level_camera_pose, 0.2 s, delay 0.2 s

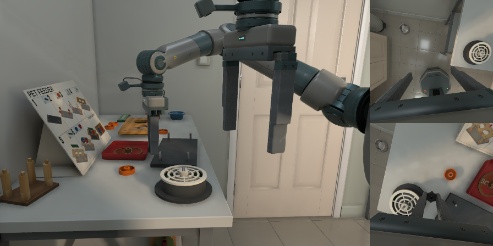R -94 267 804, 0 100 0, -26 0 96, 30. L 110 118 446, 0 100 0, -34 0 94, 128. Camera 366, 0 22 97, 100 -1 0
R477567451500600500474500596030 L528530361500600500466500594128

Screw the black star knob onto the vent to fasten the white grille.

R491564439501600500444500583020
